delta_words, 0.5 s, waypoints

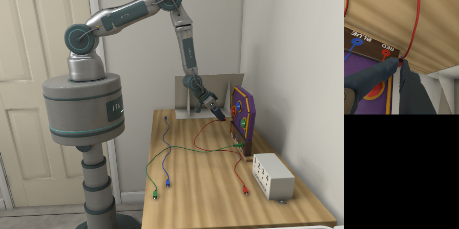R 231 457 1262, 59 79 18, -25 -4 97, 9. Base. Camera 562, -1 32 95, 100 3 0

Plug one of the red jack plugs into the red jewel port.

R right 8 up 8 near 33 tipnear 2 cw 11 tipright 2 close 9 B500500500
